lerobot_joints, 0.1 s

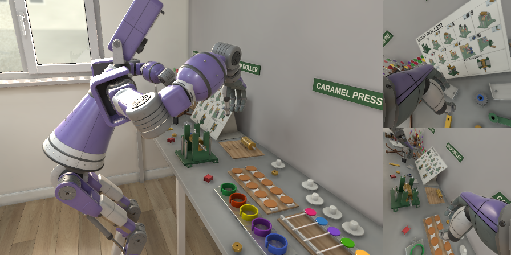R joints 136 89 -78 109 111 -81 -15, 418 -351 321, 0 0 -100, 76 65 0, 38, tips 15 20 124, 21 73 125, 4 73 126, -13 74 122. L joints 123 70 -98 137 51 -92 99, 439 266 153, 0 0 -100, -85 -53 0, 40, tips 15 -20 124, 21 -74 125, 4 -74 125, -12 -75 122. Torso joints 402. Base. Camera -26 -1156 592, 33 88 -35, 94 -34 1
{"right_j1.pos": 135.7, "right_j2.pos": 88.9, "right_j3.pos": -78.4, "right_j4.pos": 109.4, "right_j5.pos": 111.1, "right_j6.pos": -81.1, "right_j7.pos": -15.5, "right_grip.pos": 40, "right_thumb_x.pos": 15.4, "right_thumb_y.pos": 20.0, "right_thumb_z.pos": 124.4, "right_index_x.pos": 21.0, "right_index_y.pos": 73.0, "right_index_z.pos": 125.5, "right_middle_x.pos": 3.6, "right_middle_y.pos": 73.4, "right_middle_z.pos": 125.5, "right_ring_x.pos": -13.1, "right_ring_y.pos": 73.6, "right_ring_z.pos": 122.1, "left_j1.pos": 122.6, "left_j2.pos": 70.3, "left_j3.pos": -98.3, "left_j4.pos": 137.3, "left_j5.pos": 51.4, "left_j6.pos": -92.2, "left_j7.pos": 99.5, "left_grip.pos": 42, "left_thumb_x.pos": 15.0, "left_thumb_y.pos": -19.5, "left_thumb_z.pos": 124.3, "left_index_x.pos": 21.2, "left_index_y.pos": -74.3, "left_index_z.pos": 125.4, "left_middle_x.pos": 4.0, "left_middle_y.pos": -74.4, "left_middle_z.pos": 125.3, "left_ring_x.pos": -12.3, "left_ring_y.pos": -75.2, "left_ring_z.pos": 121.5, "t1.pos": 402.1, "forward.pos": 0.0, "left.pos": 0.0, "turn_left.pos": 0.0}

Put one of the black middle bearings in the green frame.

{"right_j1.pos": 135.7, "right_j2.pos": 88.9, "right_j3.pos": -78.4, "right_j4.pos": 109.4, "right_j5.pos": 111.1, "right_j6.pos": -81.2, "right_j7.pos": -15.4, "right_grip.pos": 40, "right_thumb_x.pos": 15.4, "right_thumb_y.pos": 20.1, "right_thumb_z.pos": 124.4, "right_index_x.pos": 21.0, "right_index_y.pos": 73.1, "right_index_z.pos": 125.5, "right_middle_x.pos": 3.7, "right_middle_y.pos": 73.1, "right_middle_z.pos": 125.5, "right_ring_x.pos": -13.0, "right_ring_y.pos": 73.3, "right_ring_z.pos": 122.1, "left_j1.pos": 119.5, "left_j2.pos": 77.8, "left_j3.pos": -98.5, "left_j4.pos": 133.0, "left_j5.pos": 47.7, "left_j6.pos": -88.0, "left_j7.pos": 96.3, "left_grip.pos": 42, "left_thumb_x.pos": 15.3, "left_thumb_y.pos": -19.8, "left_thumb_z.pos": 124.1, "left_index_x.pos": 21.2, "left_index_y.pos": -74.4, "left_index_z.pos": 125.4, "left_middle_x.pos": 4.1, "left_middle_y.pos": -74.8, "left_middle_z.pos": 125.0, "left_ring_x.pos": -12.3, "left_ring_y.pos": -75.7, "left_ring_z.pos": 121.5, "t1.pos": 402.2, "forward.pos": 0.0, "left.pos": 0.0, "turn_left.pos": 0.0}
